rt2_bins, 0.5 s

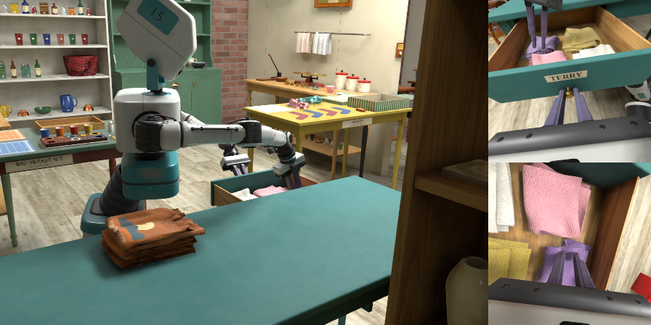R 616 81 698, 31 14 -94, 86 37 34, 20. L 447 242 675, 29 -71 -64, -92 -39 1, 21. Base. Camera 72 -1564 1350, 18 94 -29, 98 -19 2

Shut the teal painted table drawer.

0 110 121 184 128 128 128 215 128 128 128 128 128 128 254 128 128 128
